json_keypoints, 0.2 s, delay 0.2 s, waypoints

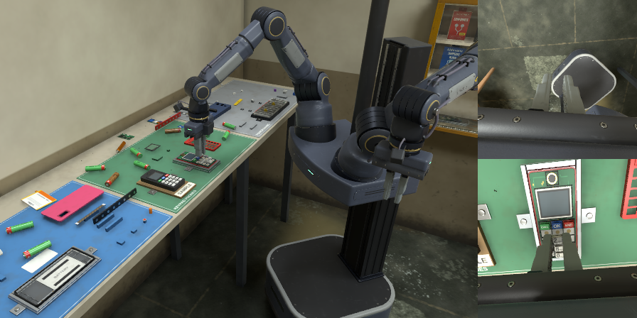R 529 -87 903, 0 -1 -100, -72 -70 1, 13. L 201 474 1023, 0 0 -100, 58 -82 0, 15. Base. Camera 772 1070 1535, -27 -83 -49, -95 31 1
{"right": {"points": [528.7, -86.3, 1023.1, 540.5, -75.6, 903.0, 516.8, -98.6, 903.2]}, "left": {"points": [200.2, 474.2, 1143.3, 210.6, 459.4, 1023.4, 190.4, 488.1, 1023.3]}, "base": [0.0, 0.0, 0.000]}

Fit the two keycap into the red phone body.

{"right": {"points": [528.9, -85.9, 1016.4, 539.9, -76.1, 896.4, 518.1, -96.6, 896.4]}, "left": {"points": [199.2, 472.8, 1144.1, 209.7, 458.0, 1024.2, 189.6, 486.8, 1024.0]}, "base": [-0.2, -0.5, 0.001]}
